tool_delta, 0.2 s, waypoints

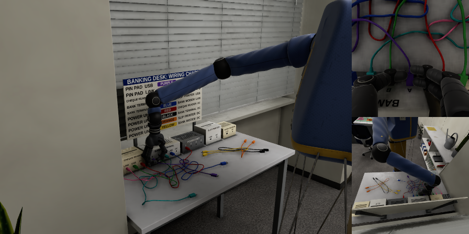R -130 695 1418, -3 100 2, -80 -2 -61, 7, tips 0 -18 159, 15 8 159, -15 16 160. Camera 721, -1 29 96, 100 2 0

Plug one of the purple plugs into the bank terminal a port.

R493499500500500501493t500514491i500489494m500488494
